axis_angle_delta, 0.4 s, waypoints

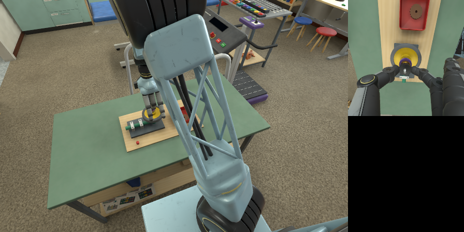R 641 76 989, 1 0 -100, -100 -4 -1, 26, tips 0 -28 175, 30 105 172, 0 21 178, -30 94 176. Base. Head -20 50. Camera 12 177 1629, 60 -22 -77, -34 -94 0

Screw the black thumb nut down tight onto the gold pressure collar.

position: 0.1 -0.2 -0.1; rotation: 0.01 0.00 1.00 5.3; gripper: 2.8; thumb: 0.0 -0.1 0.0; index: 0.0 0.1 0.0; middle: 0.0 0.1 0.0; ring: 0.0 0.0 0.0
base: 0.0 0.0 0.1
head: 0.1 0.0
